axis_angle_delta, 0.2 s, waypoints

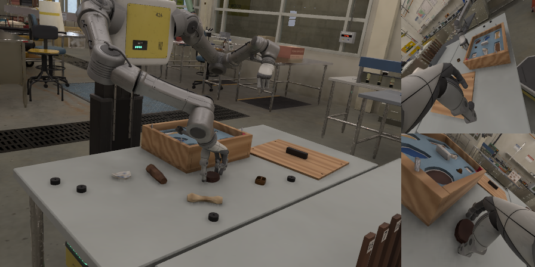R 646 -62 20, -1 2 -100, -15 99 2, 72, tips 11 7 134, 26 96 136, 7 95 136, -11 43 72. L 376 484 212, 0 0 -100, -58 82 0, 23, tips 15 -24 123, 17 -78 124, 7 -47 80, -11 -43 71. Base. Camera 1464 -913 529, -69 66 -30, 66 74 10

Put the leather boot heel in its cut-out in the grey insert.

right position: -0.1 -0.1 0.1; rotation: -0.01 0.48 -0.88 0.6; gripper: 6.0; thumb: 0.1 0.6 0.0; index: 0.0 -0.6 0.0; middle: 0.0 -0.8 0.0; ring: 0.0 0.0 0.0
left position: 0.0 0.0 0.0; rotation: 0.87 0.48 0.15 0.4; gripper: 2.3; thumb: 0.0 0.0 0.0; index: 0.0 0.0 0.0; middle: 0.0 0.0 0.0; ring: 0.0 0.0 0.0
base: -0.1 0.0 0.0
